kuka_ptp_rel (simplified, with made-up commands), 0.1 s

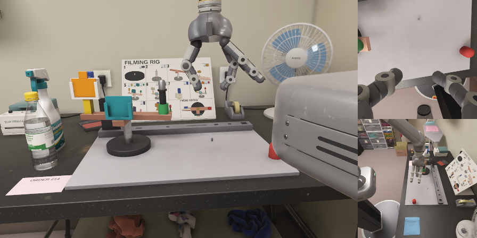R joints -50 31 -58 116 15 61 82, 525 8 227, -2 -3 -100, -54 -84 3, 48, tips 0 -37 176, 30 123 159, 0 35 178, -30 125 157. Torso joints 753. Camera -33 357 330, 87 -39 -30, -42 -91 -2

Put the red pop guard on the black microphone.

PTP_REL {A1 1.48, A2 -1.02, A3 -0.36, A4 2.35, A5 0.39, A6 -2.03, A7 -1.95}
GRIP(48.9)
